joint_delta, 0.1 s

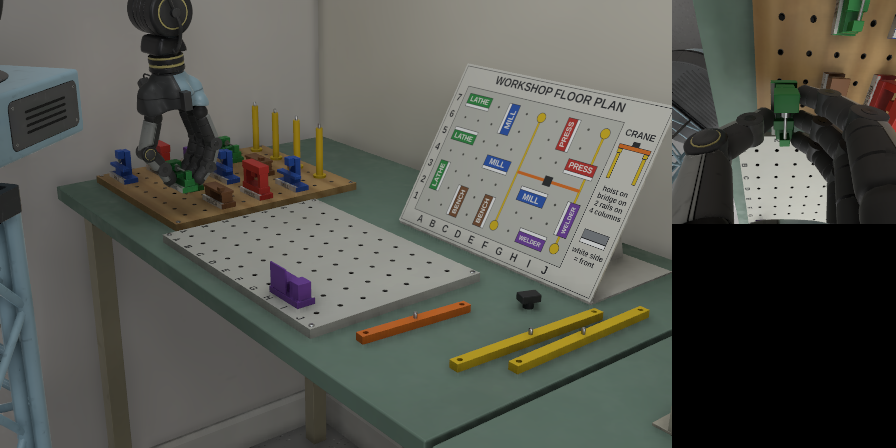R joints -4 40 -11 129 29 10 4, 560 -56 78, 5 -4 -100, 79 -61 7, 18, tips 0 -22 176, 30 20 178, 0 20 178, -30 20 178. Torso joints 609. Camera -813 -743 539, 90 26 -35, 28 -96 0

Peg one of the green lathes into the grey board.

R512487480487483531491485t500510496i500493497m500496499r500495498
